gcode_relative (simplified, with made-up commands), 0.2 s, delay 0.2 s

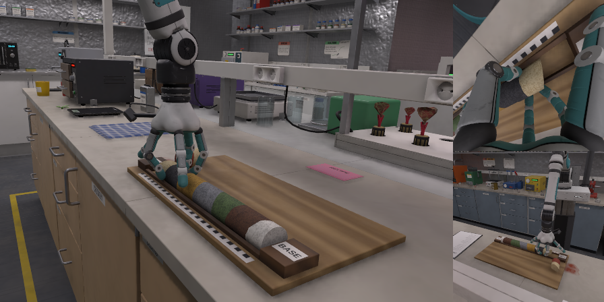R 564 -42 37, 0 -3 -100, 98 -19 0, 44, tips 0 -32 146, 114 -37 128, 16 24 146, -16 25 146, -111 -36 130. Camera 138 -648 275, 66 70 -25, 73 -68 4

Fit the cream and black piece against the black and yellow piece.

G91 G1 X0.9 Y-0.3 Z-0.8 A0.0 B0.0 C0.0 S30.1
M100 (thumb) -1.0 -26.0 12.9
M100 (index) -0.2 0.2 -0.9
M100 (middle) 0.9 17.2 7.0
M100 (ring) 0.6 16.9 6.2
